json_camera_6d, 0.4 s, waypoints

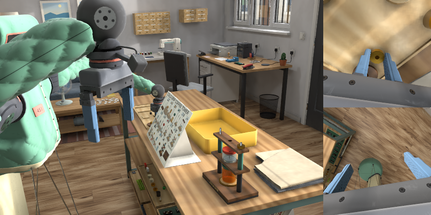R -100 34 608, 4 95 32, -45 30 -84, 110. L -16 93 1980, 4 95 32, 71 20 -68, 28. Base. Camera 742, -5 -95 -32
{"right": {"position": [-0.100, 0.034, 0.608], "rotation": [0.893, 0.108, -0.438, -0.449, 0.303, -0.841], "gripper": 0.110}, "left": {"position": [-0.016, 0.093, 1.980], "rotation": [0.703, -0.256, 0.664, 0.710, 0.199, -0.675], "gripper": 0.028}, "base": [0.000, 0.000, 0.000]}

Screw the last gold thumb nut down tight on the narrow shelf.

{"right": {"position": [-0.100, 0.034, 0.608], "rotation": [0.893, 0.108, -0.438, -0.449, 0.304, -0.841], "gripper": 0.110}, "left": {"position": [-0.017, 0.070, 1.973], "rotation": [0.703, -0.256, 0.664, 0.710, 0.199, -0.675], "gripper": 0.001}, "base": [0.000, 0.000, 0.000]}
